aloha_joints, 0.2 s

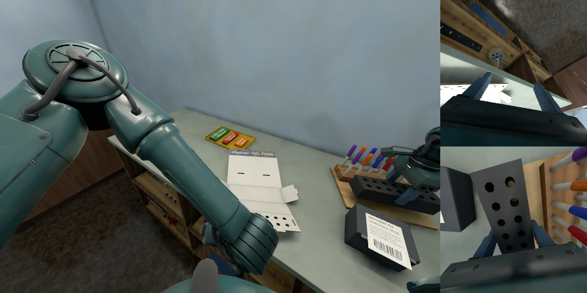R joints 49 85 -51 76 -93 88 -78, 382 -609 87, 0 0 -100, 92 -38 0, 67. L joints 115 -12 -116 121 -98 75 -61, 300 -26 74, 45 16 -88, 17 95 26, 90. Torso joints 370. Base. Head -4 36. Camera 117 -7 494, 81 -6 -58, -8 -100 0
[2.011, -0.218, -2.033, 2.111, -1.718, 1.315, -1.063, 0.81, 0.862, 1.486, -0.888, 1.324, -1.615, 1.532, -1.361, 0.61, 0.370, 0.000, 0.000, 0.000, -0.078, 0.621]

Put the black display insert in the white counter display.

[2.011, -0.217, -2.033, 2.111, -1.719, 1.314, -1.063, 0.81, 0.907, 1.489, -0.851, 1.422, -1.627, 1.617, -1.282, 0.58, 0.370, 0.000, 0.000, 0.000, -0.078, 0.620]
